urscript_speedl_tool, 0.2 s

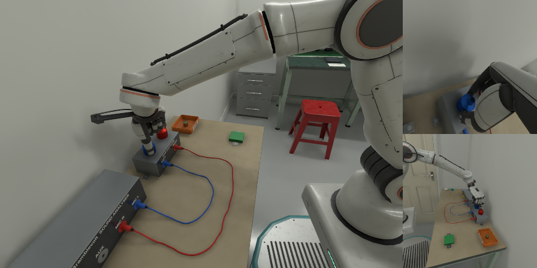R -213 419 515, -1 100 0, -33 -1 94, 21, tips 20 37 176, 23 95 178, 9 63 89, -14 60 80, -31 59 73. Base. Camera 521, -4 59 80, 100 6 0

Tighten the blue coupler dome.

speedl(in_tool([0.000, 0.002, 0.000, 0.00, 0.00, 0.00]), a=5)
rq_move(244)
set_thumb([0.005, 0.002, 0.000])
set_index([0.000, 0.000, 0.000])
set_middle([0.000, 0.005, 0.001])
set_ring([-0.004, 0.007, -0.002])
set_little([0.000, 0.000, 0.000])
set_base([0.000, 0.000, 0.00])
